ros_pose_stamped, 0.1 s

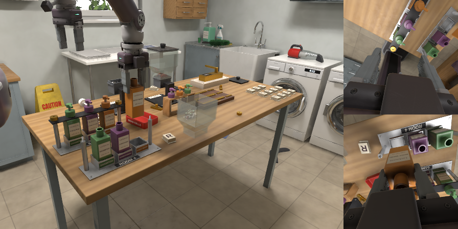R 521 -23 259, 0 0 -100, -100 4 0, 50. L 403 197 380, 1 -1 -100, 35 -94 1, 74. Base. Camera 68 -714 521, 62 67 -40, 75 -67 3
right_pose: {position: {x: 0.5210, y: -0.0230, z: 0.2585}, orientation: {x: 0.693, y: -0.721, z: 0.000, w: 0.003}}
right_gripper: {position: 0.0495}
left_pose: {position: {x: 0.4033, y: 0.1966, z: 0.3798}, orientation: {x: 0.984, y: 0.178, z: 0.004, w: 0.004}}
left_gripper: {position: 0.0735}
base: {forward: 0.0000, left: 0.0000, turn_left: 0.000}

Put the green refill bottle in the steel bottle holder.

right_pose: {position: {x: 0.5315, y: -0.0087, z: 0.2035}, orientation: {x: 0.709, y: -0.705, z: 0.000, w: -0.001}}
right_gripper: {position: 0.0440}
left_pose: {position: {x: 0.4034, y: 0.1969, z: 0.3796}, orientation: {x: 0.984, y: 0.178, z: 0.003, w: 0.004}}
base: {forward: -0.0001, left: 0.0000, turn_left: 0.000}
